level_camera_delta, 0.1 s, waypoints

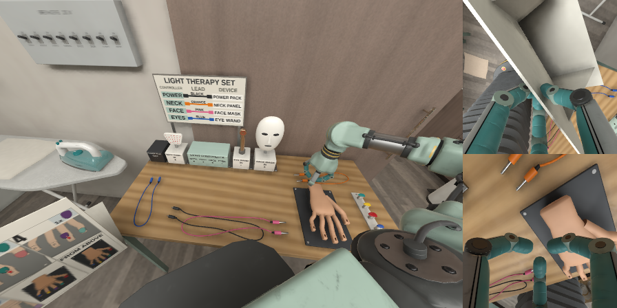R 339 521 407, -7 100 0, 37 3 -93, 21, tips 0 -19 133, 16 10 133, -16 9 133. L -518 324 42, -3 100 3, -69 -4 73, 0, tips 0 9 145, 5 -4 146, -5 -4 146. Base. Head -23 42. Camera 1491, 0 67 74, 100 0 0

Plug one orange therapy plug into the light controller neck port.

R499500499500500500499t500500500i500500500m499500500 L500499499500500500530t500476484i472518474m528518474 B500499504
